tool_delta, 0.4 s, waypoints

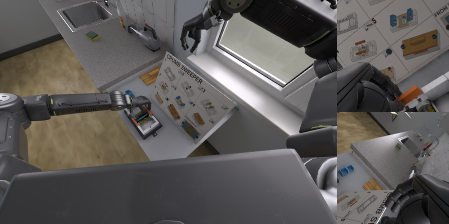R 77 270 411, 0 100 0, -71 0 71, 14, tips 13 26 104, 20 52 105, 5 53 105, -9 34 55, -18 33 50. L -119 581 324, 12 99 -3, -72 7 -69, 2, tips 13 -32 105, 20 -46 106, 6 -47 105, -9 -36 47, -18 -35 43. Base. Head -5 62. Camera 651, 0 88 47, 100 0 0

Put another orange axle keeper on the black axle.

R500500500500500500501t500501500m499500500r500500499l500500500 L499500511501491501498t502482493i498511496m498509496r500500500l500500500
